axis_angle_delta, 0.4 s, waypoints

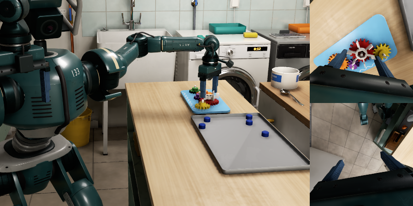R 350 -226 294, 0 0 -100, 0 100 0, 110. L 94 726 60, 0 0 -100, 16 -99 0, 83. Base. Camera 1223 -627 603, -70 64 -32, 68 74 0

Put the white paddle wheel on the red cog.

left position: 0.0 0.0 -1.0; gripper: 7.3
base: 0.0 0.0 0.0
